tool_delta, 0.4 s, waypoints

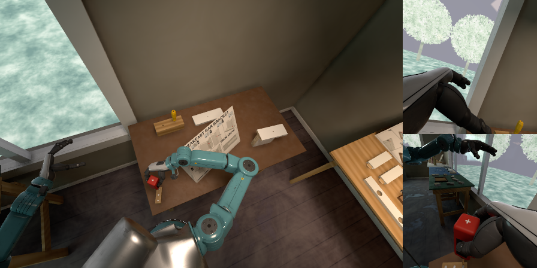R -163 916 198, -21 82 -54, -93 0 36, 36, tips 16 20 125, 22 71 125, 4 71 125. L -470 759 278, 69 38 62, 58 23 -78, 96, tips 15 10 123, 21 -103 125, 4 -104 125. Base. Camera 1910, 7 89 45, 100 -7 0

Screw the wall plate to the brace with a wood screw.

R491499508500500500485t504533490i498480494m500489496 L499500501i500500500m501500500 B500500500
